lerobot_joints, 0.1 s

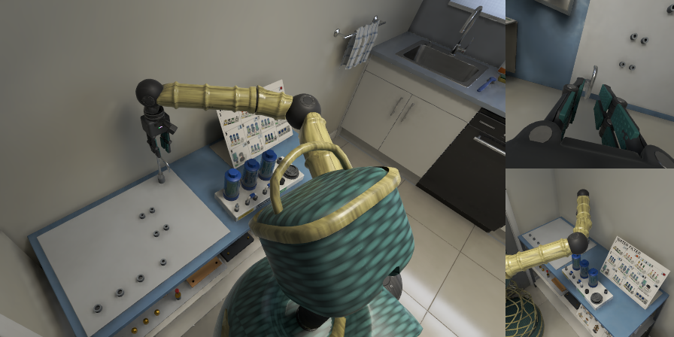R joints 103 18 85 85 103 91 -130, 787 79 235, -1 0 -100, -28 96 0, 28. Torso joints 555. Camera -1 203 986, 56 -39 -73, -46 -88 11
{"j1.pos": 103.2, "j2.pos": 17.7, "j3.pos": 85.2, "j4.pos": 84.7, "j5.pos": 102.8, "j6.pos": 90.8, "j7.pos": -130.0, "grip.pos": 25, "t1.pos": 554.8}

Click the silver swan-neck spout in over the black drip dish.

{"j1.pos": 102.9, "j2.pos": 17.7, "j3.pos": 85.0, "j4.pos": 84.8, "j5.pos": 102.6, "j6.pos": 90.5, "j7.pos": -129.9, "grip.pos": 25, "t1.pos": 554.8}
